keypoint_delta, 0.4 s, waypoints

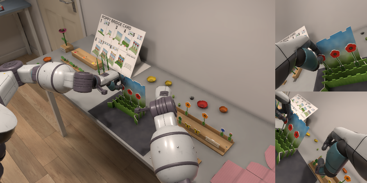R 78 774 824, 7 93 37, 17 -38 91, 18, tips 24 32 133, 25 85 135, 9 55 92. L -135 804 987, 25 93 27, -47 36 -81, 0, tips 29 -76 142, 31 -90 156, 8 -54 93. Base. Camera 922, -3 64 77, 100 4 0

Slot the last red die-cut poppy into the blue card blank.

R500500500499501496500498504t500500500i500500500m500500500 L499508499501499501501499501t501497498i500504499m500500500 B500500500
